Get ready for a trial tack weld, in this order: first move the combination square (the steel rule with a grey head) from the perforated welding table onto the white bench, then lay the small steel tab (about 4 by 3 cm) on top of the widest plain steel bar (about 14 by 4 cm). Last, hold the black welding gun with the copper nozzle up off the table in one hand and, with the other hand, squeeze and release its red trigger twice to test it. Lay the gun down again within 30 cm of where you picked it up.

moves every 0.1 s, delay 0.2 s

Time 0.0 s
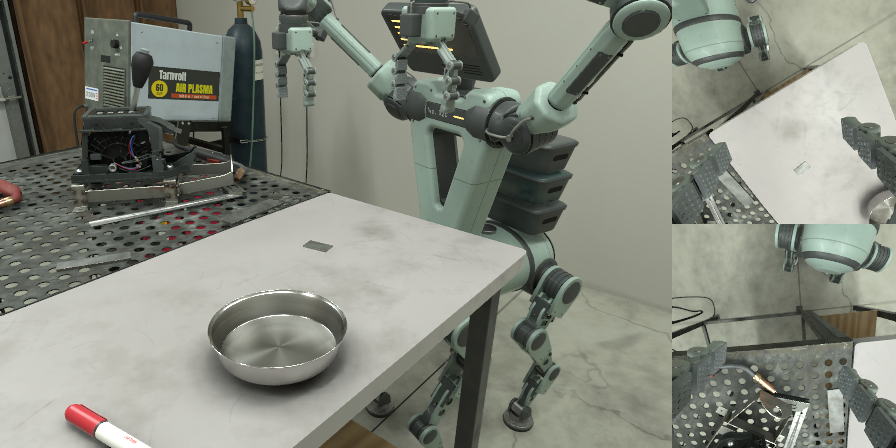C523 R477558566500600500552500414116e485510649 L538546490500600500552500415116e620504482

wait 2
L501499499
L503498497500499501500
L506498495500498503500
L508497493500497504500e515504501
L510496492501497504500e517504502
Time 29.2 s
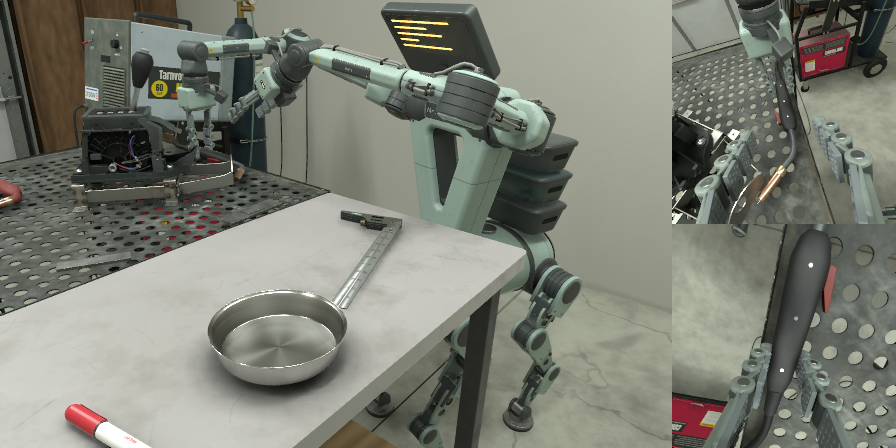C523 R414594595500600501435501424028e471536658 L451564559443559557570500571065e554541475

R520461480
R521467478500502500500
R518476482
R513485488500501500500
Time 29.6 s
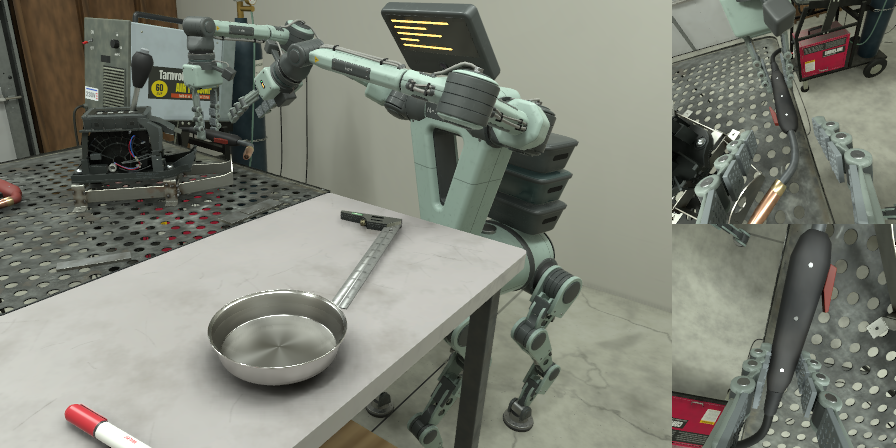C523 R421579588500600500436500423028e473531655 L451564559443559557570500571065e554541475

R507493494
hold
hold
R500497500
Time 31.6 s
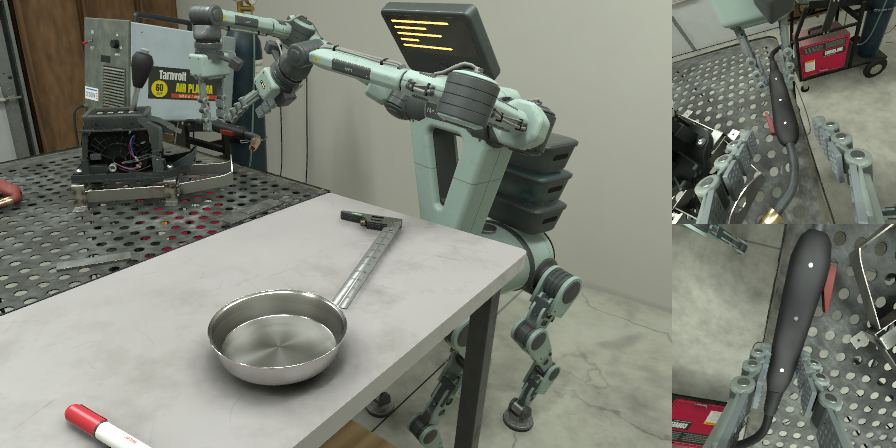C523 R426574583500600499434499425028e474527653 L451564559442559557570500571065e554541475

hold
hold
hold
hold
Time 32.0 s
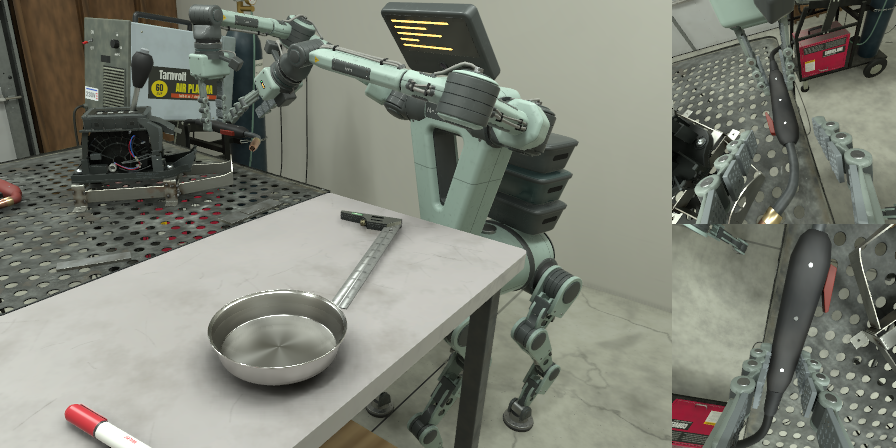C523 R426574583500600499434499425028e474527653 L451564559442559557570500571065e554541475

hold
L495505504500501500500
L490510509
L486515513500501500500
L484517515499501501500
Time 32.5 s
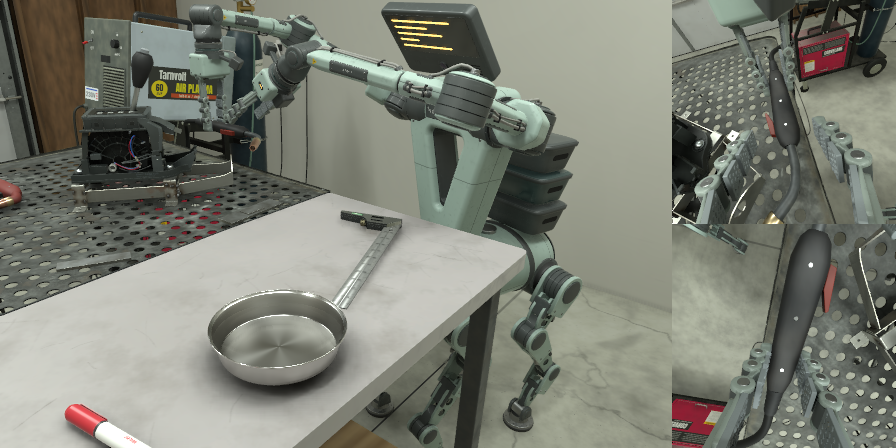C523 R426574583500600499434499425028e474527653 L449566561443559557571500571065e553541475

L485516515e485505512
L487514513e488502511
L490510510e490502509
L494506507e493503506
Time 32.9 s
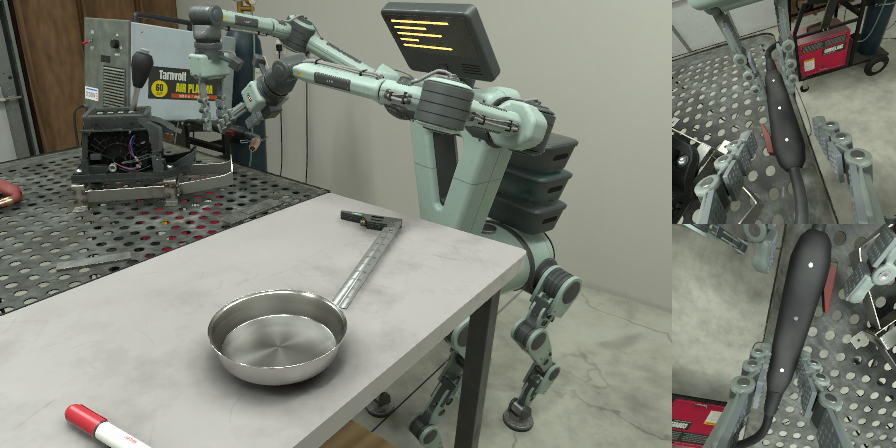C523 R426574583500600499434499425028e474527653 L442574568443559557572501570065e544544482

L497503503e497501503
Le499501501
Re502496499
L501499500500500500460
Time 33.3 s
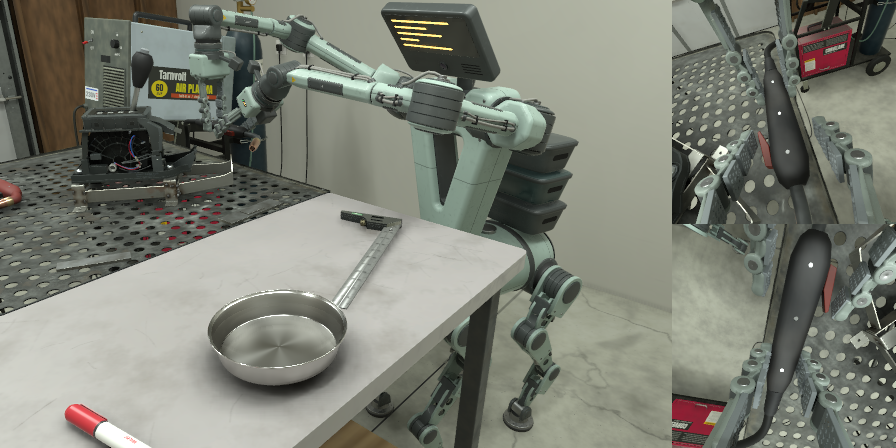C523 R426574583500600499434499425028e474527653 L440575570443559557572501570065e542545483

L501499500500500500460
L501500500500500500460
hold
L500499500500500500460
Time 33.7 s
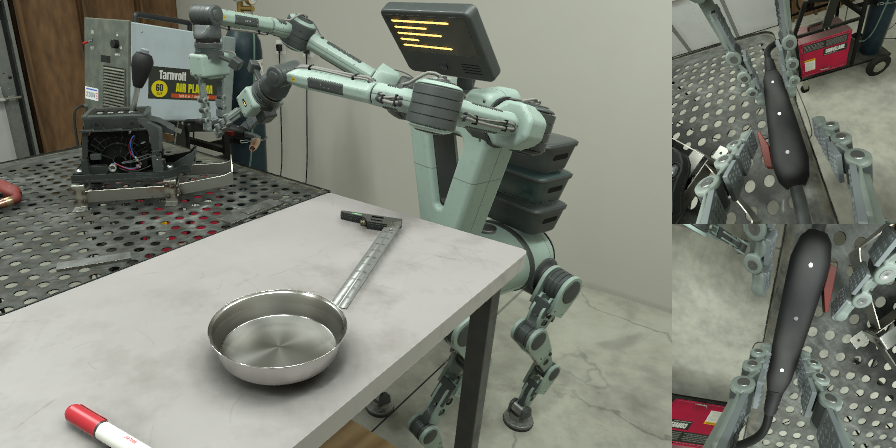C523 R426574583500600499434499425028e474527652 L440575570443559557572501570059e542545483

L501499501500501500460
L501500500500500500490
L501500501501500500490
L501500501500500500515
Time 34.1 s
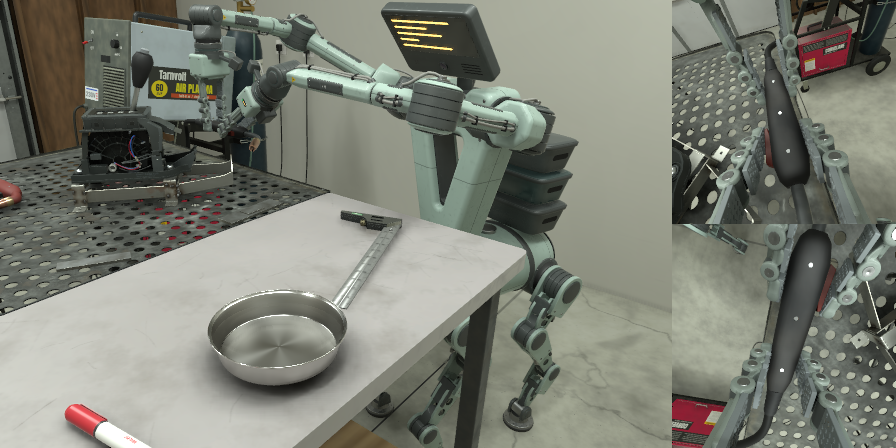C523 R426574583500600499434500425028e474527652 L440575569443559557572501570040e542545483

hold
hold
hold
hold
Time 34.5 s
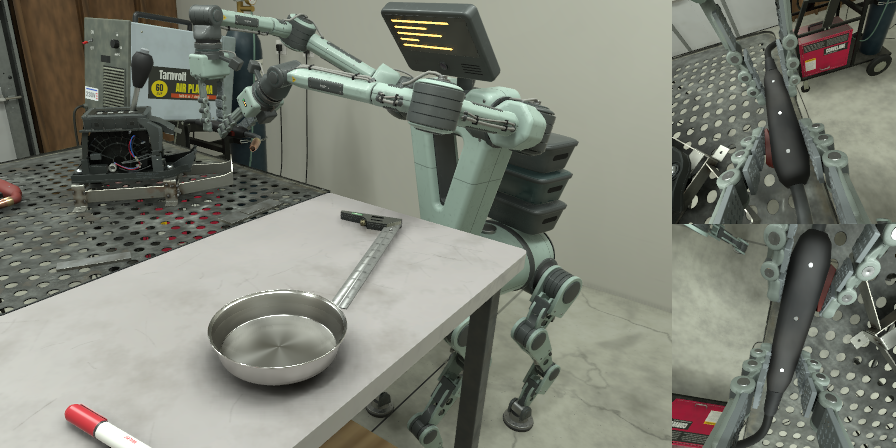C523 R426574583500600499434500424028e474527653 L440575570443559557571501570039e542545483

L501499501
hold
hold
L500499501501501500460
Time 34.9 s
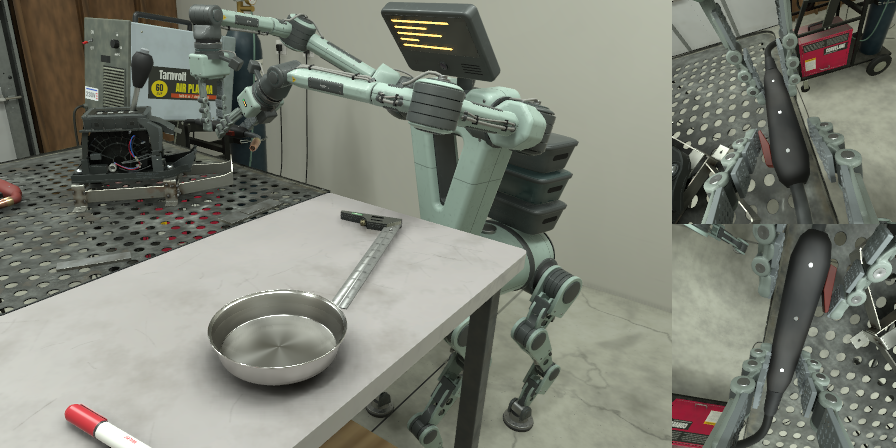C523 R426574583500600499434499425028e474527653 L440575569443559557571501570055e542545483

L500499501501501500460
L500500500500500500460
hold
L502500501500501500460
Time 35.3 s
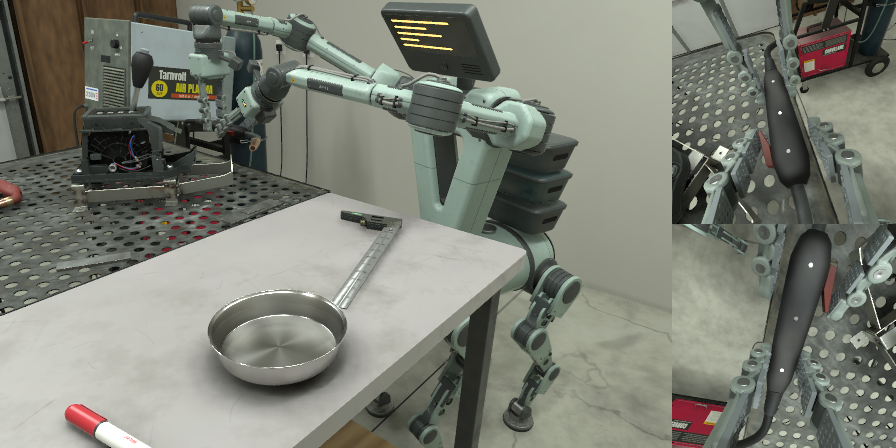C523 R426574583500600500435500424028e474527653 L440575569443559558571500570050e542546483

L501500500500500500490
L501500501500500500490
L500500501500500500490
L500500500500500500526
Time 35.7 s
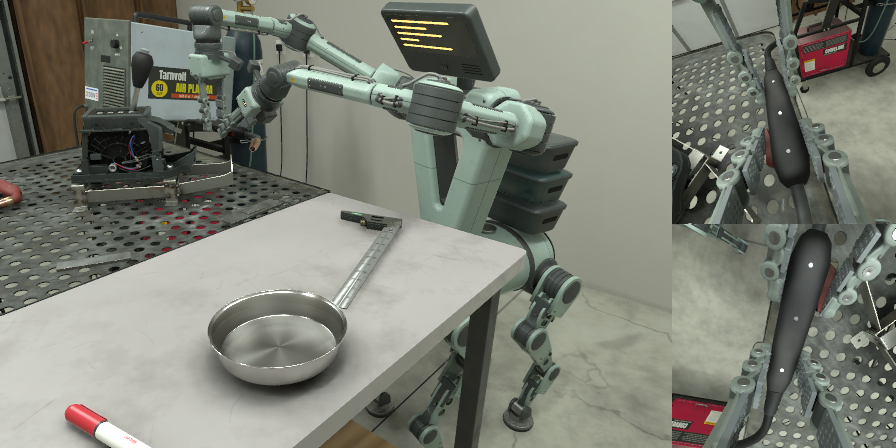C523 R426574583500600500434500424028e474527652 L440575569443559558571500570040e542545483

hold
hold
hold
hold
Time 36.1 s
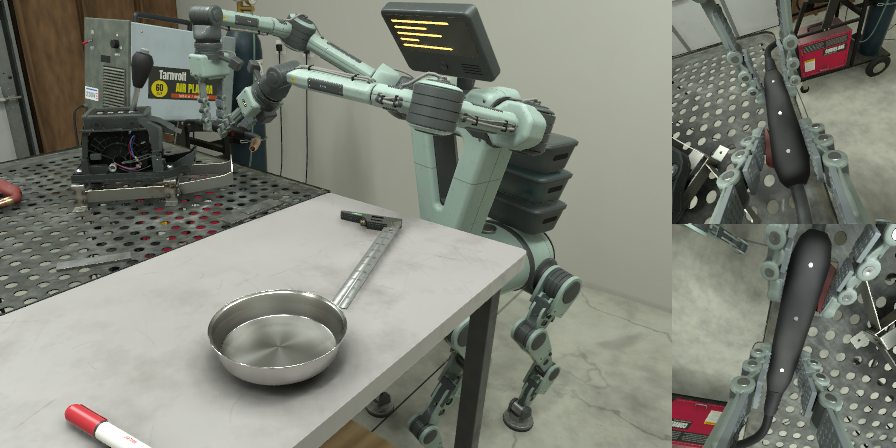C523 R426574583500600500434500425028e474527652 L440575569443559558572500570039e542545483

hold
hold
hold
L501499500
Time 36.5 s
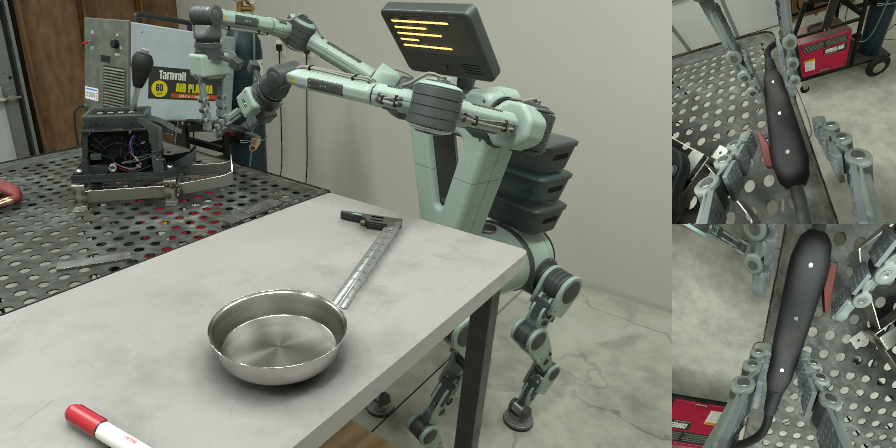C523 R426574583500600499434499425028e474527652 L440575570444559558572500570066e542545483

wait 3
L505495495
R500498501 L511489489
R496503505 L518481483e518491486
R490509511501499500500 L524476480e524488483
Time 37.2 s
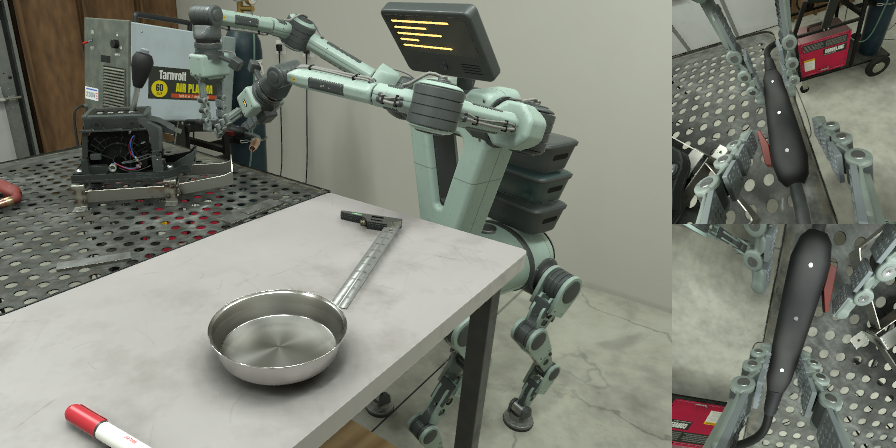C523 R426574583500600499434499425028e474527653 L441574568443559558571500570066e545545481

R484516516501497500500 L529473480
R481521518501497500500 L533472483500501500500
R483524517 L535473488e530484486
R487523512500501501500 L533477493e529478491
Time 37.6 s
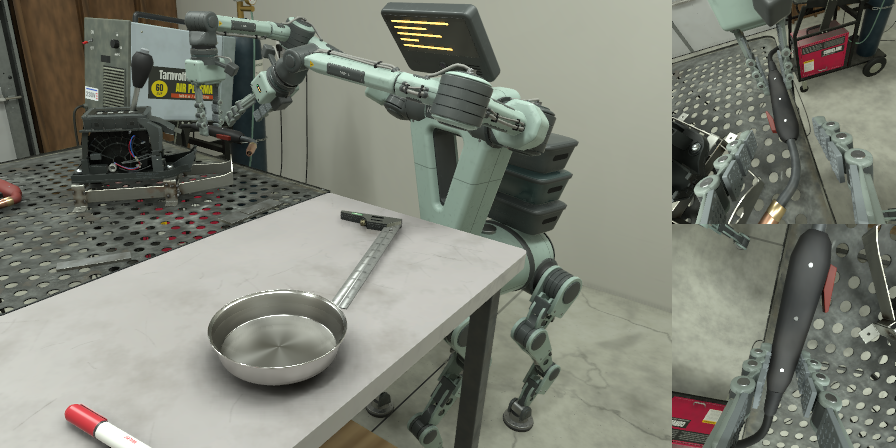C523 R422579587500600500436500423028e473529654 L451565560443559557571500570066e553541475

R492521508500502501500 L526482496e523481495
R495518506500502500500 L518488497e516488497
R497514503 L509495498
R499510501500500500517
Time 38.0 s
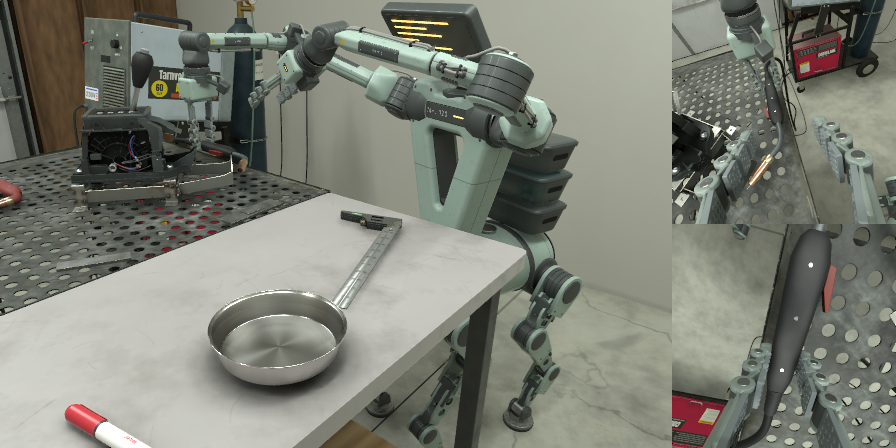C523 R415590593500600500436500423028e472535657 L464554557443558558572501570066e566533470

L500499501
R501500500499500499500
R500500500
hold
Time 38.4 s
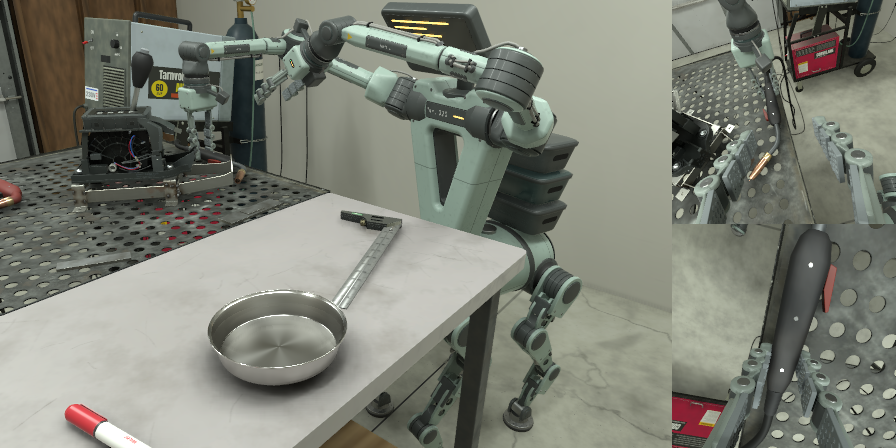C523 R415595594499600501435500424028e471537658 L467553556444559558572501570066e568532470

hold
hold
hold
R500493500
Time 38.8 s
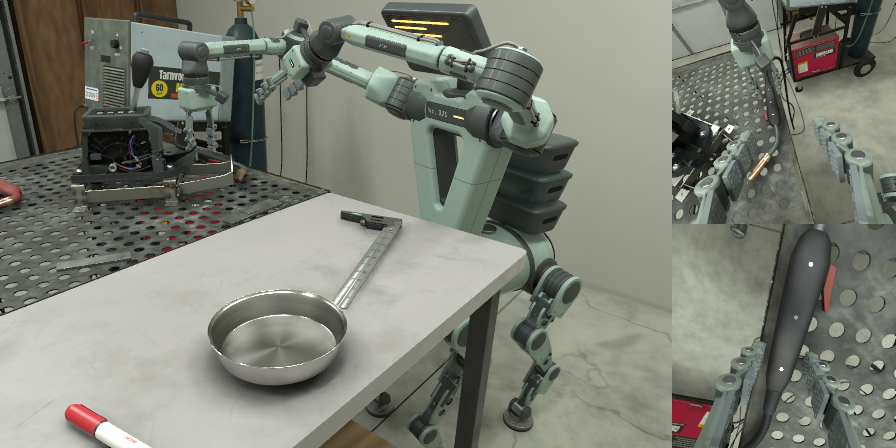C523 R415595594500600500435500424045e471537658 L467553556444559558572500569066e568532470

R501483500
R505473501
R509467503e507485502
R515467505
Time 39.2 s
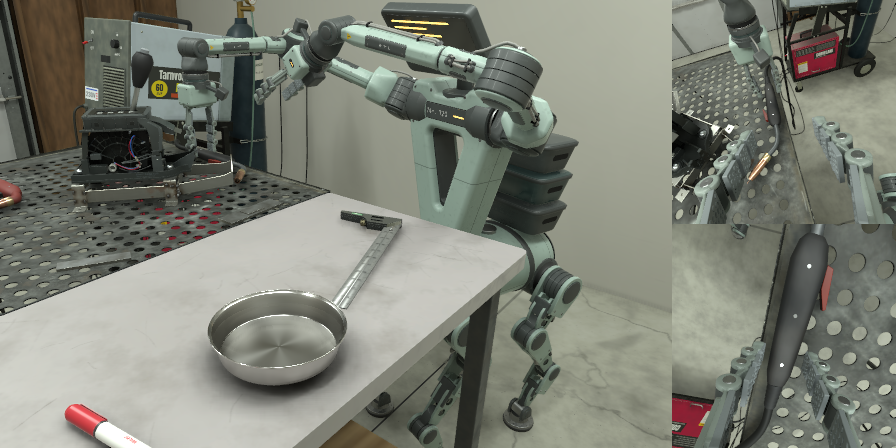C523 R415590594500600500435500424045e472535658 L467553556444559558572500569066e568532470

R520471505
R517479505
R512486504
R506493502
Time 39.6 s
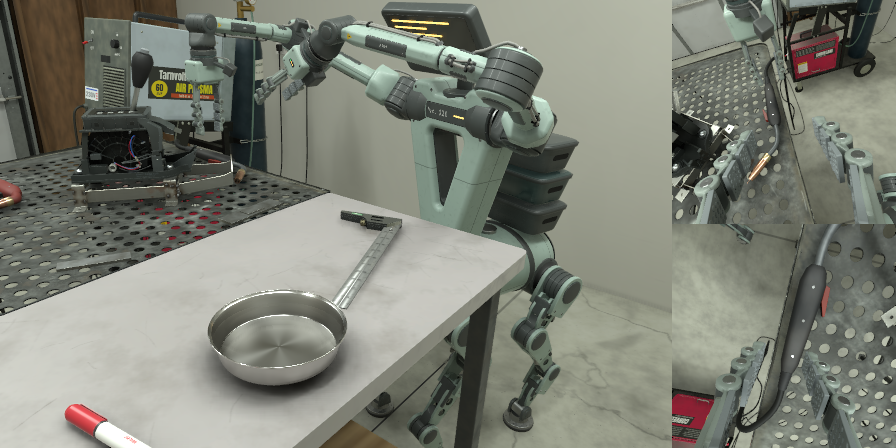C523 R422577596500600500435500424045e476530662 L467553556444559558572500569066e568532470

hold
hold
hold
hold
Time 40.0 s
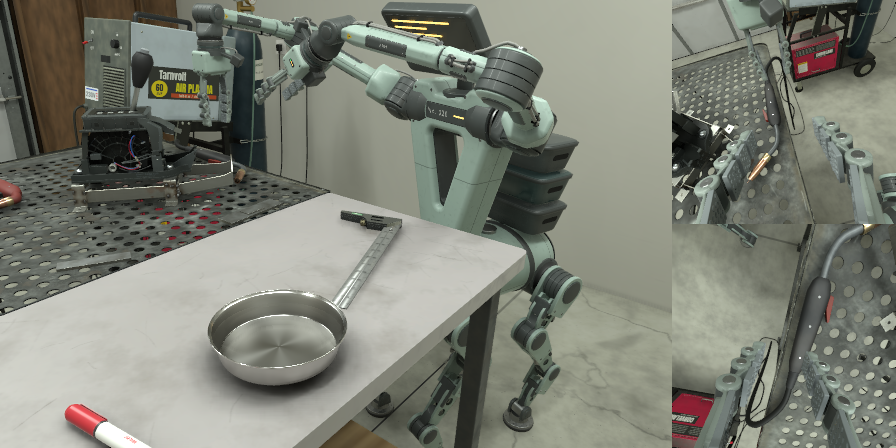C523 R424574597500600500435500424045e476529662 L467553556444559558572500569066e568532470

hold
hold
hold
hold
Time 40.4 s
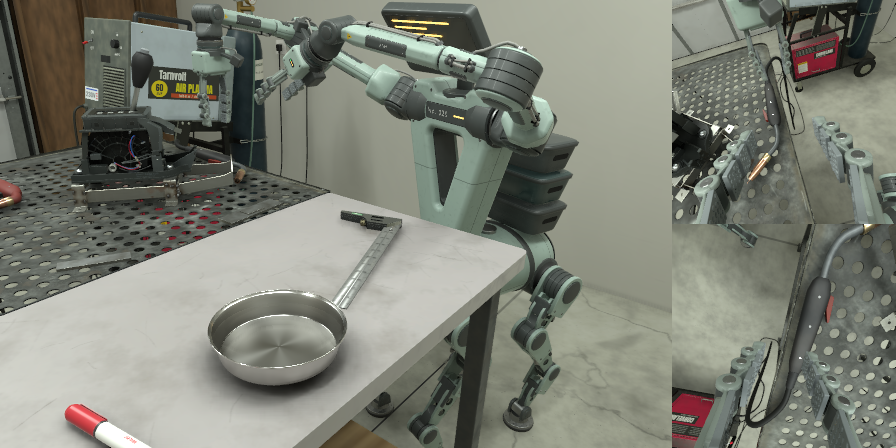C523 R424574597500600500435500424045e476529662 L467553556444559558572500569066e568532470

hold
hold
hold
hold
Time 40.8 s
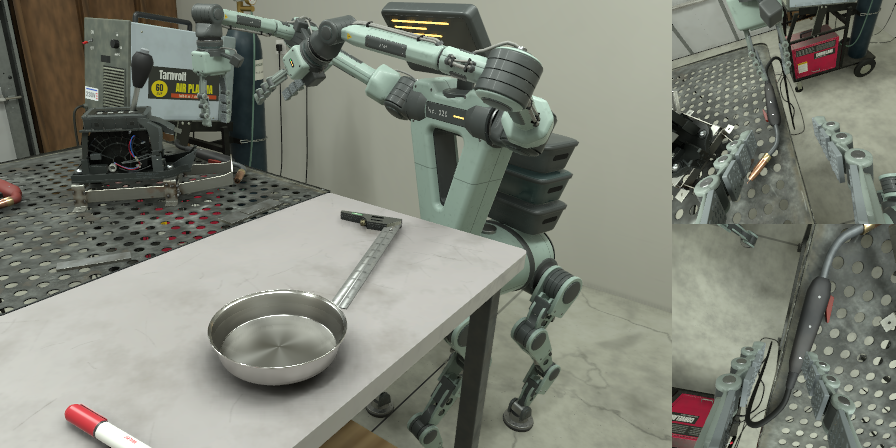C523 R424574597500600500435500424045e476529662 L467553556444559558572500569066e568532470

done
